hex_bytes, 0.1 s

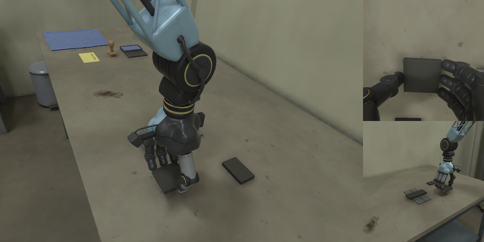R 14 426 385, -1 100 2, -51 -2 86, 64, tips 0 -47 175, 30 40 178, 0 40 178, -30 39 178. Camera 1315, 5 58 81, 100 -9 0

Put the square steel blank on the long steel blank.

7759007E7800800800AD5800800800800800800800800800800800800
